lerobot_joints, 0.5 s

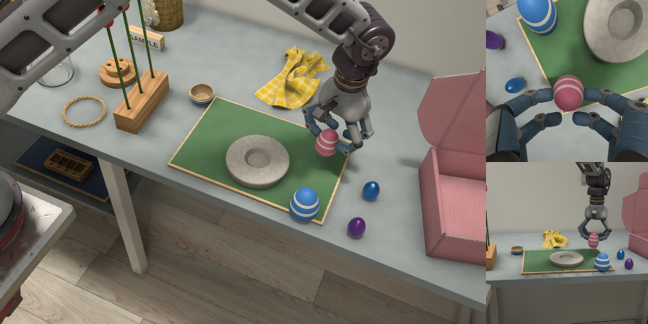R joints 47 49 79 0 51 -117, 754 -489 76, 1 -1 -100, 34 94 0, 37, tips 19 -24 131, 18 29 131, -18 15 127, -18 -15 127. Torso joints 363. Base. Camera 96 -550 767, 59 23 -78, 41 -91 4
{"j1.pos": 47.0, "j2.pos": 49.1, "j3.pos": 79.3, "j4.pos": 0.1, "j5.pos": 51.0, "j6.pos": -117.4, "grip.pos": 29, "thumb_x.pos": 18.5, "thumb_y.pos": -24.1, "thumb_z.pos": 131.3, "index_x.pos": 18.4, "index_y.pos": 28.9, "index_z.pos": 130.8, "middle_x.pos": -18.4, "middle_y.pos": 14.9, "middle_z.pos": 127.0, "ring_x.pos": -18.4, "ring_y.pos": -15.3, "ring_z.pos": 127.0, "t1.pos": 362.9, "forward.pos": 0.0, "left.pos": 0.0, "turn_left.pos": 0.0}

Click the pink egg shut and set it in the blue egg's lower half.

{"j1.pos": 40.5, "j2.pos": 42.4, "j3.pos": 89.6, "j4.pos": -0.3, "j5.pos": 47.4, "j6.pos": -110.6, "grip.pos": 17, "thumb_x.pos": 18.5, "thumb_y.pos": -17.5, "thumb_z.pos": 127.9, "index_x.pos": 18.4, "index_y.pos": 19.9, "index_z.pos": 127.8, "middle_x.pos": -18.4, "middle_y.pos": 18.5, "middle_z.pos": 128.0, "ring_x.pos": -18.4, "ring_y.pos": -18.9, "ring_z.pos": 128.0, "t1.pos": 362.9, "forward.pos": 0.0, "left.pos": 0.2, "turn_left.pos": 0.0}
